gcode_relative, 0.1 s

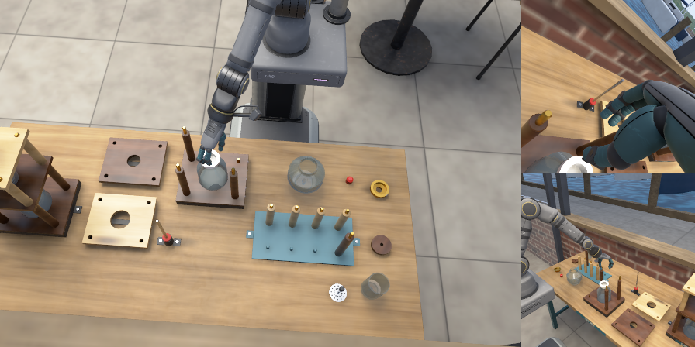R 488 -176 245, 3 1 -100, 84 -54 2, 39, tips 12 14 105, 17 65 106, 3 65 106. Base. Camera 1012 -47 1206, -45 0 -90, -6 100 3

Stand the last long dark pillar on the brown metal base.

G91 G1 X9.5 Y21.7 Z0.5 A0.0 B0.1 C2.6 S39.2
